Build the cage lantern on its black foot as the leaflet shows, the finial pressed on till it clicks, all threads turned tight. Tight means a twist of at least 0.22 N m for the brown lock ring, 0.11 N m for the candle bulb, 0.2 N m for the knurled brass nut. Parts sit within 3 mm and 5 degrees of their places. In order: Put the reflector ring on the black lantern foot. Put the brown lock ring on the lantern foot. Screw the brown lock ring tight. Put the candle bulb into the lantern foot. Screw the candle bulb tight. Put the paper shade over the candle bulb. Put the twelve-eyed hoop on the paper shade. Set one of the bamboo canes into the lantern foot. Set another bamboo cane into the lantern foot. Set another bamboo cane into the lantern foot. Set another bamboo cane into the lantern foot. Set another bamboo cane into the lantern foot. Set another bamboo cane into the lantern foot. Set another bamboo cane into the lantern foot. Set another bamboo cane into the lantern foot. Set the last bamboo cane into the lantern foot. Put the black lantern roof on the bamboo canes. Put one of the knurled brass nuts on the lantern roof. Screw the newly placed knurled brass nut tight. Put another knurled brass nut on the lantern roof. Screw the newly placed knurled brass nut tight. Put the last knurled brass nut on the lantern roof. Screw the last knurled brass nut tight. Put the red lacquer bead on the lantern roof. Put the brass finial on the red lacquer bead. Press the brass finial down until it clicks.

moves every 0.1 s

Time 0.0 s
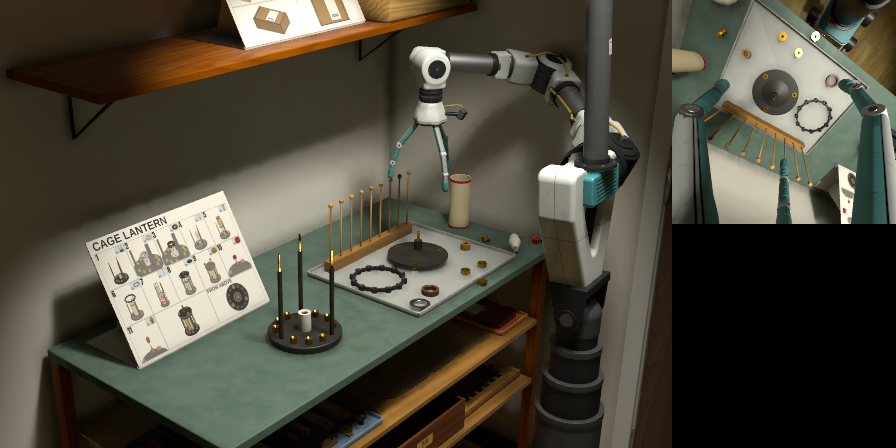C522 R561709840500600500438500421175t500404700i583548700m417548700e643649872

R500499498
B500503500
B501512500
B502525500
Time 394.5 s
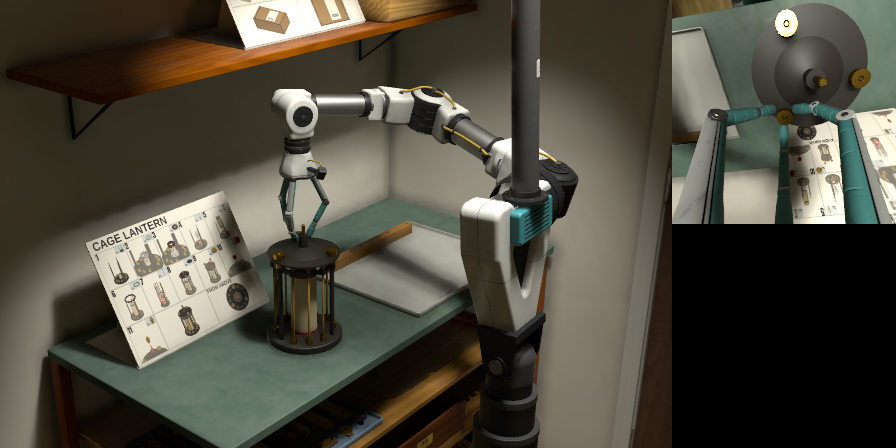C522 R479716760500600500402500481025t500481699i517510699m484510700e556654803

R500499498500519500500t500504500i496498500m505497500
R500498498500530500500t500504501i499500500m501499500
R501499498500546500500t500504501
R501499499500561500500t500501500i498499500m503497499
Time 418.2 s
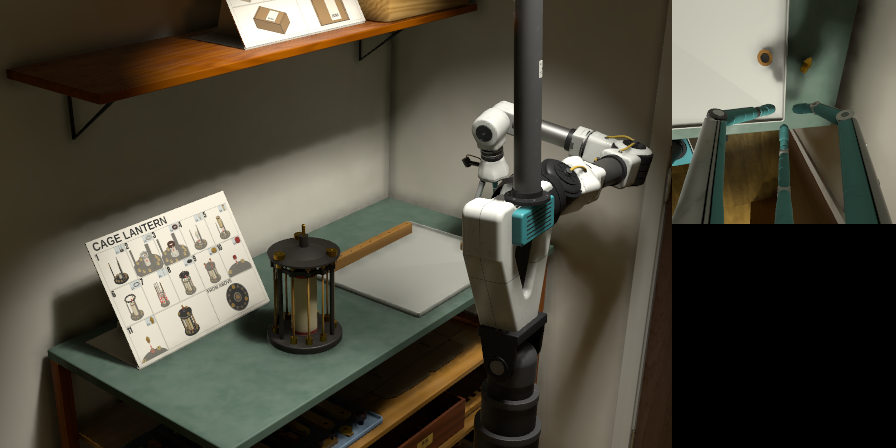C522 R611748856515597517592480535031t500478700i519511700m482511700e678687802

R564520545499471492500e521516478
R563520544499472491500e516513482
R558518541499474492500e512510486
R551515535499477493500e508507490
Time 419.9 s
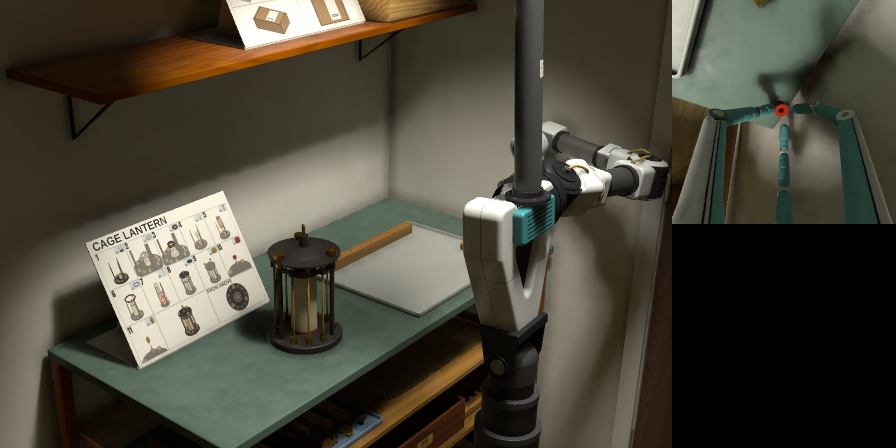C522 R644767879520595522560470574031t500478700i519511700m482511700e686693793

R500511498
hold
hold
hold
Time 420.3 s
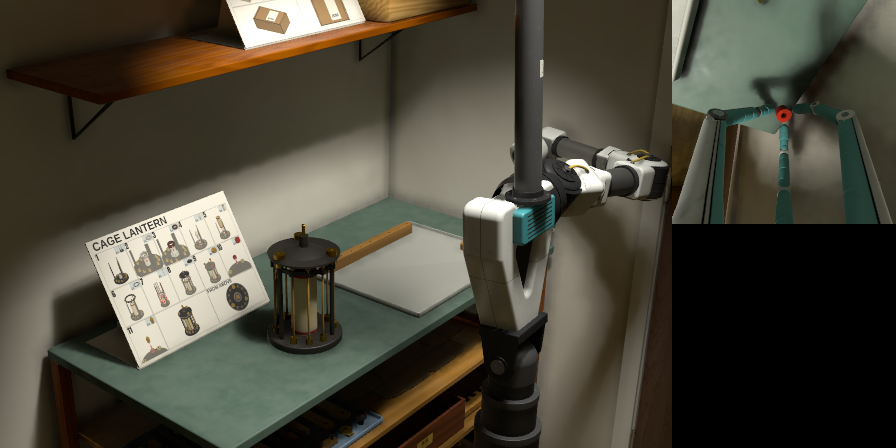C522 R644770879520595522560470574031t500478700i519511700m482511700e686693793

R500499499499500501500
R500499499499500502500
R500500499498500502500
R500500498498500502500
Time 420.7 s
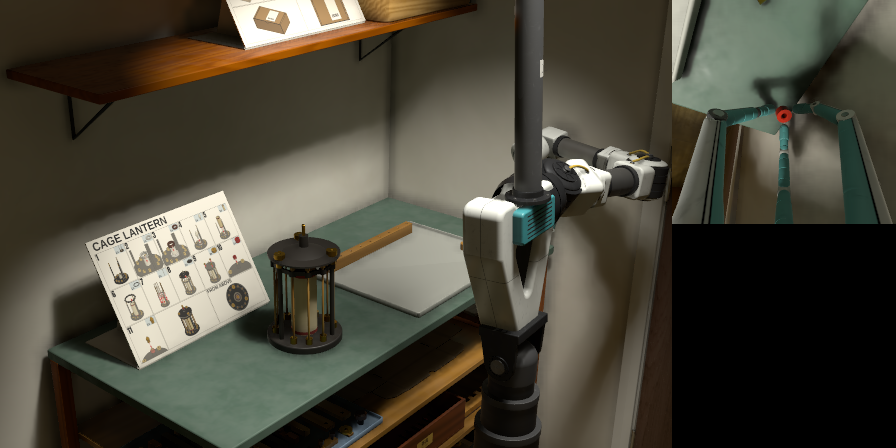C522 R644770879518596521560472575030t500479699i519511700m482511700e686694793

R500500498
hold
hold
Rt500501501i497498500m502498500
Rt500504501i495497500m504497500
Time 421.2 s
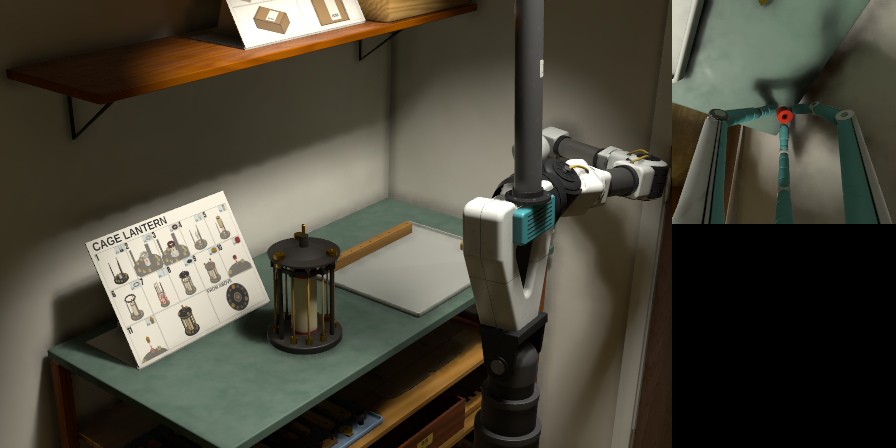C522 R644771879517597520561474575028t500480699i518511700m482511700e686693793

Rt500504500i495497500m504497500
R501500499t500506500i495497500m505498500
Rt500501500i498499500m501500500
Rt500504498i493496497m506497497
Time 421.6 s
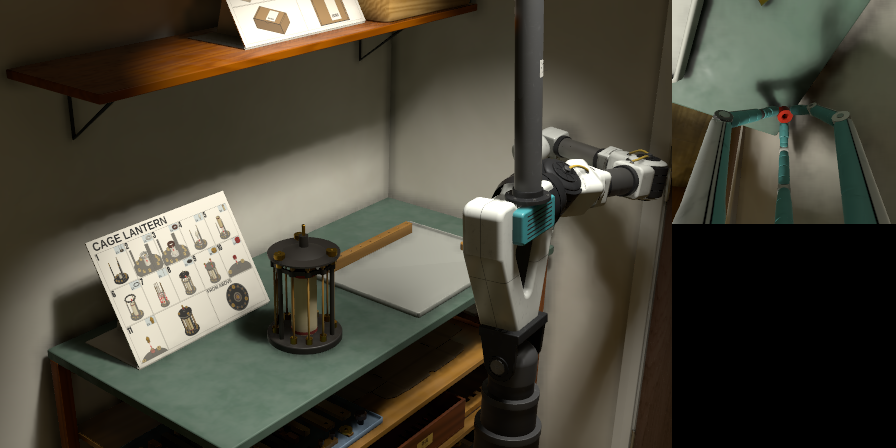C522 R644771879517597520561474575021t500484700i515509701m485509700e686693793

Rt500508497i487492495m511493496
Ri488493495
hold
Rm510495497
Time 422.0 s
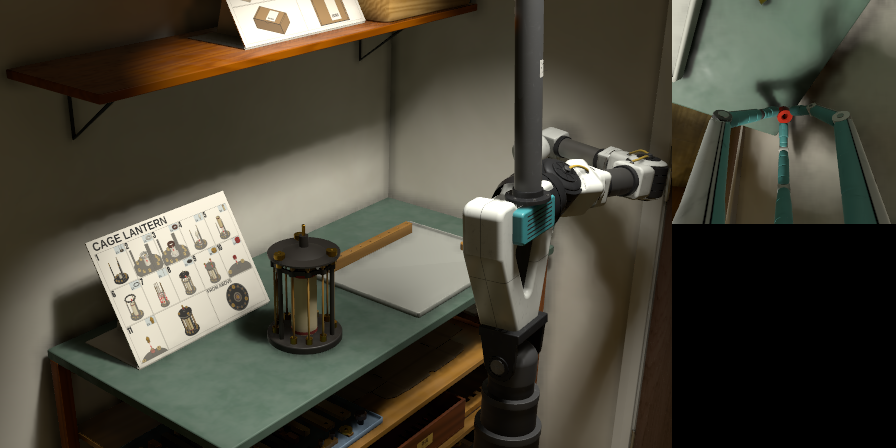C522 R644771879517596520561474575018t500485699i514508700m486507699e686693793

hold
hold
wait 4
R499488498
R497477496
